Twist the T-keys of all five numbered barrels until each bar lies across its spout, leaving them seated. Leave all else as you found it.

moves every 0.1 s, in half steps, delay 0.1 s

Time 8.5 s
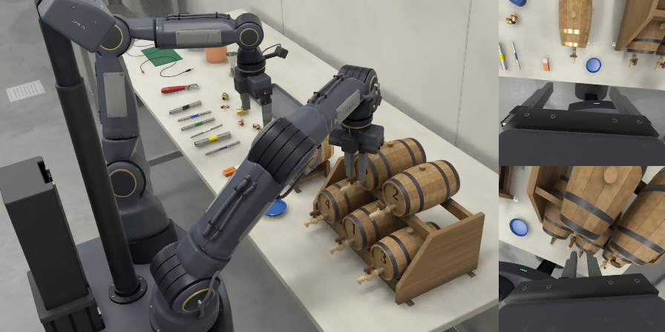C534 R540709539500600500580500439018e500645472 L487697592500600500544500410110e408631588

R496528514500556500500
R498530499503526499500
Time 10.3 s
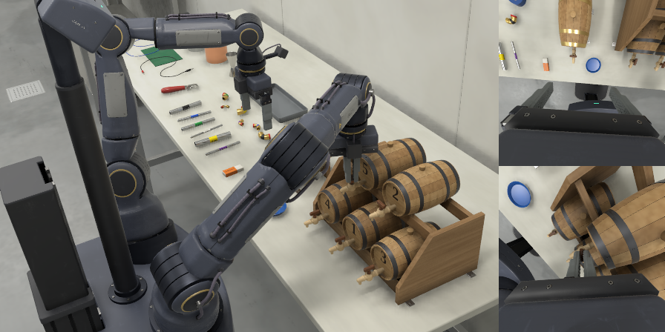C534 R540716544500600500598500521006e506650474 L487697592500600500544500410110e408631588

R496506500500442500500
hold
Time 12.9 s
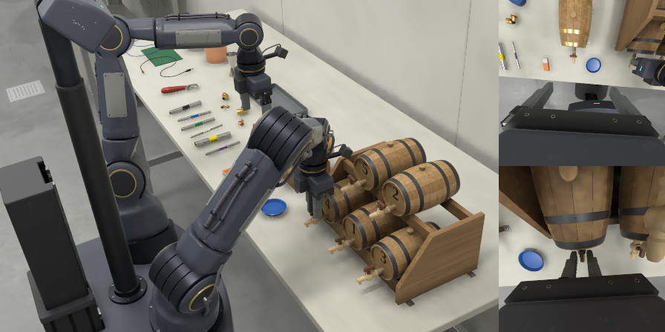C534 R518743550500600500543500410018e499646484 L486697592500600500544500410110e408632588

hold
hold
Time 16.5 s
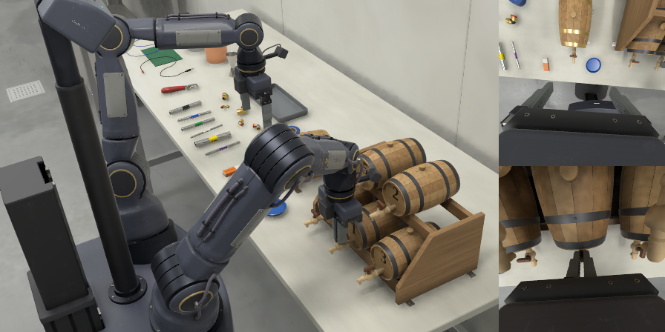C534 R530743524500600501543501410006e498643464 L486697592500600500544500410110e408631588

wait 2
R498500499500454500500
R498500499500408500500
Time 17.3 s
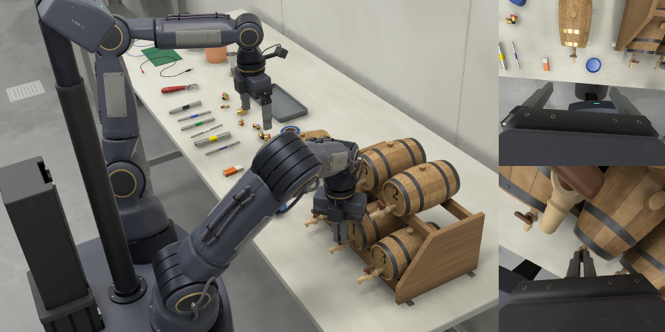C534 R530743524499600500596501471006e501646462 L486697592500600500544500410110e408631588

R498506499501392498500
R498506499500404500512
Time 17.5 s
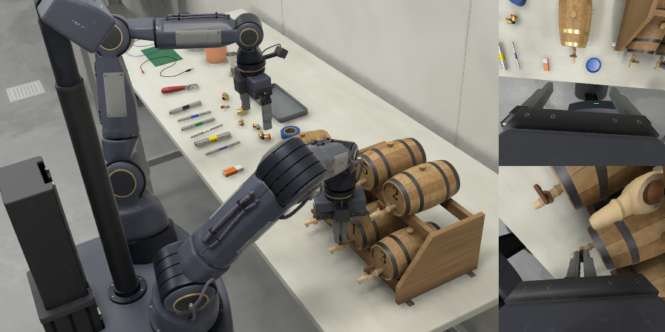C534 R530743524500600500599500512006e503648460 L486697592500600500544500410110e408631588

R498506499500442500500
R498506499500478500500
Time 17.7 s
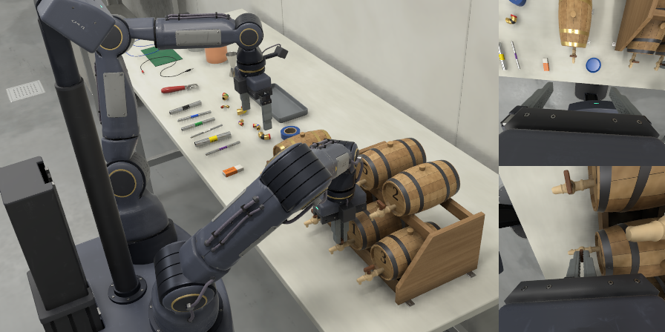C534 R530743524500600500591500542006e505650458 L486697592500600500544500410110e408631588

hold
hold
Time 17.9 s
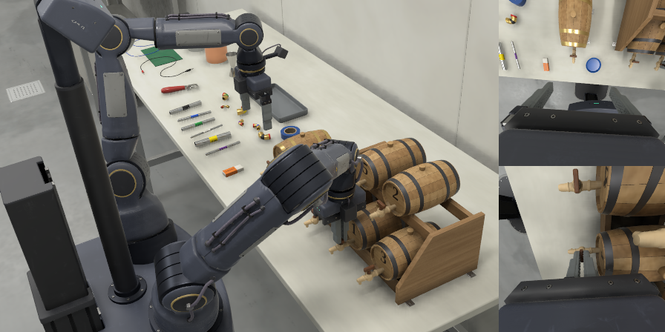C534 R530744524500600500589500546011e505650458 L486697592500600500544500410110e409631588

hold
hold
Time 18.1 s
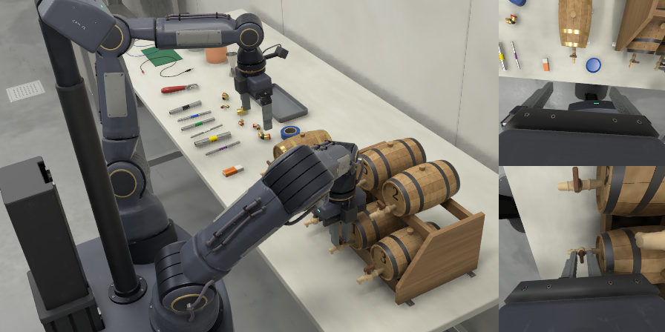C534 R530744524500600500589500545018e505650458 L487697592500600500544500410110e409631588

R498498499
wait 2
R498474495500520500500
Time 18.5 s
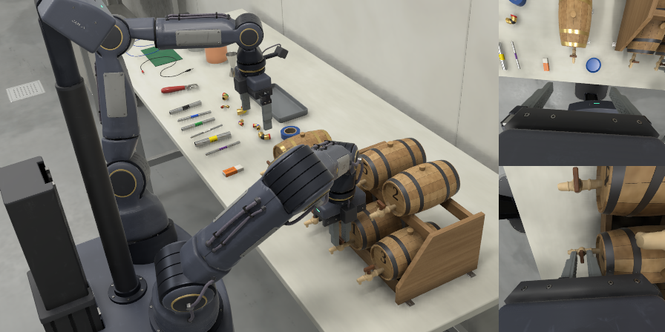C534 R530744524500600500589500545018e505650458 L486697592500600500544500410110e408631588

R498450486500544500500
R502450454500574500500
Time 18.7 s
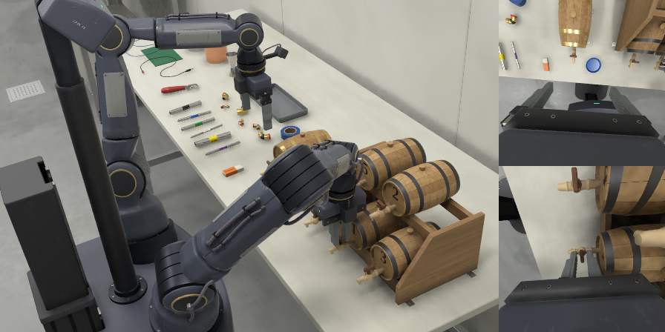C534 R530743523500600500591500540018e504649458 L487697592500600500544500410110e408631588

R509466420500598500500
R526482404500610500500
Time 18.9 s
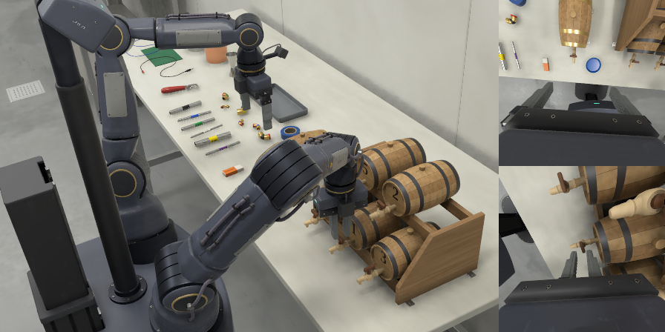C534 R530737519500600500599500516018e499645455 L486697592500600500544500410110e408631588

R538492405500616500500
R545502424499618502500
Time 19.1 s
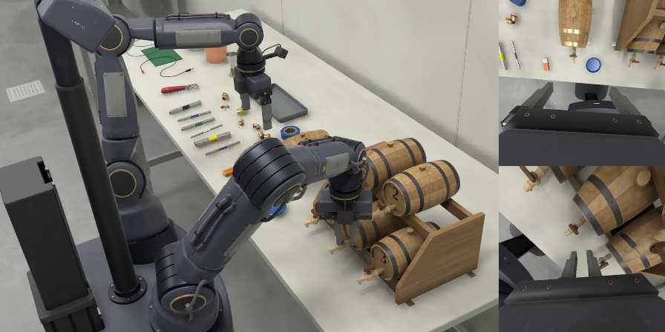C534 R534735507500600500594500466018e490641450 L486697592500600500544500410110e408631588

R545510446499612502500e504504495
R533522473500586500500e519512502
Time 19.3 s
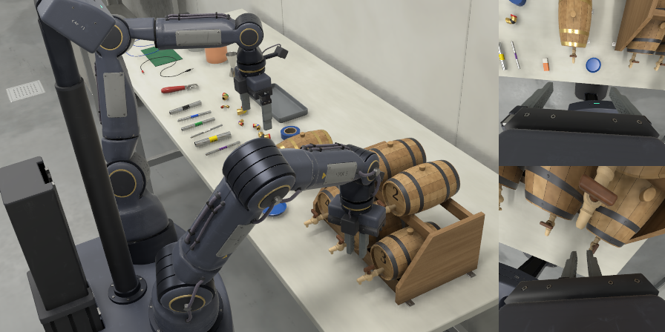C534 R539735499500600501571501430018e490641450 L486697592500600500544500410110e409631588

R515534492498554499500
R504534502498526499500
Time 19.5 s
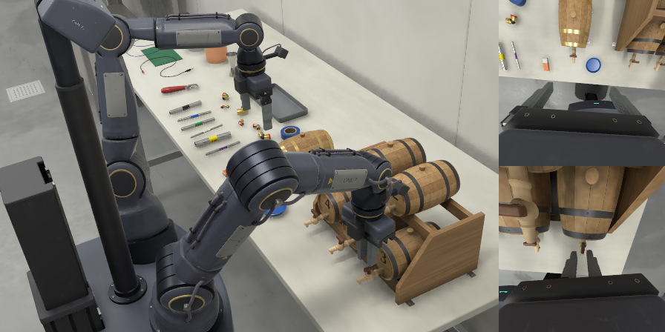C534 R542737497500600501553501415018e491642450 L487697592500600500544500410110e409631588

R499528502500508500482
R497516501
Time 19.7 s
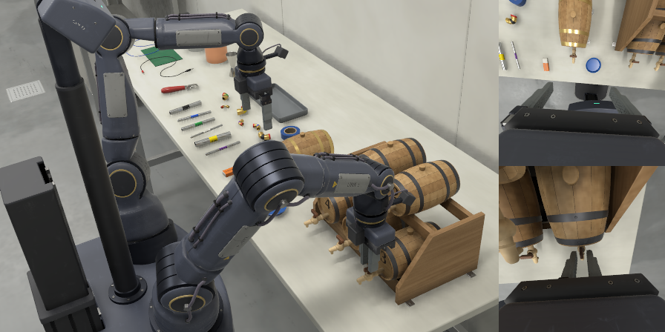C534 R542741497500600500543500410018e493643451 L487697592500600500544500410110e408631588

hold
hold
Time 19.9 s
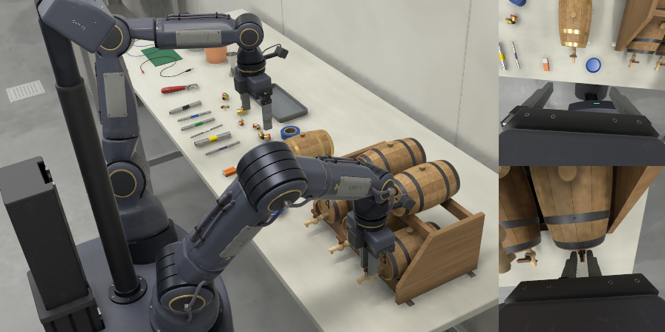C534 R542743498499600500543500410018e495643451 L487697592500600500544500410110e408631588

hold
hold
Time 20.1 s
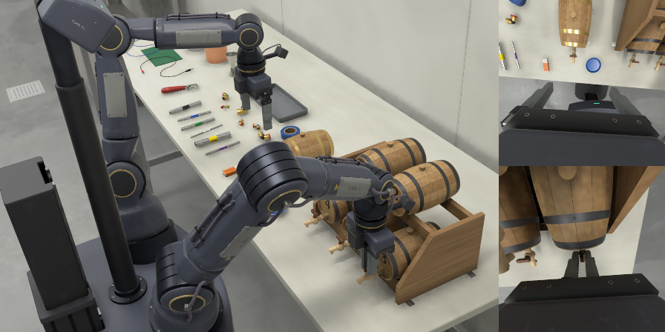C534 R542743498500600500543500410007e494643451 L487697592500600500544500410110e408631588

hold
hold
R498500499500454500500
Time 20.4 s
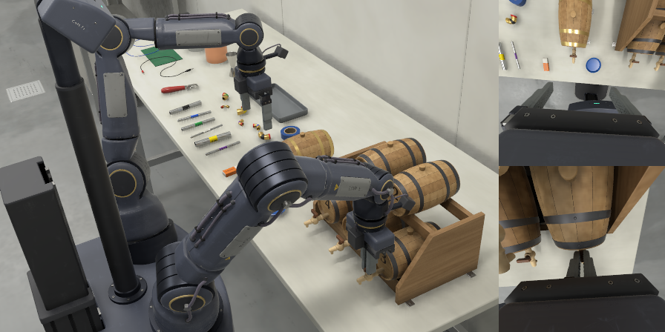C534 R542743498500600500543500410006e494643451 L487697592500600500544500410110e408631588

R498500499501408498500
R498502499501388498500
